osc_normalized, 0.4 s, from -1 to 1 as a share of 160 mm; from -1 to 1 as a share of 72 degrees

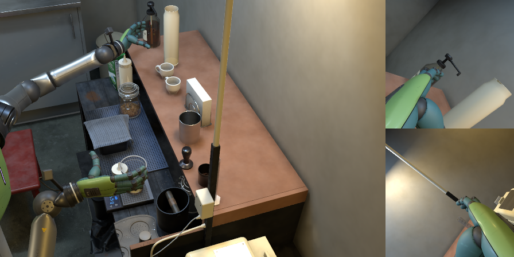R 498 36 1313, 33 94 10, 93 -34 11, 96, tips 15 -36 106, 21 130 107, 4 131 108, -13 131 105, -31 125 83. L 431 869 1198, 96 29 -3, 28 -96 -7, 96, tips 15 36 106, 21 -129 107, 4 -130 108, -13 -131 104, -30 -123 85. Camera 756 -840 2243, -5 74 -67, 99 10 3

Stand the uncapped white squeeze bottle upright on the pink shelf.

done
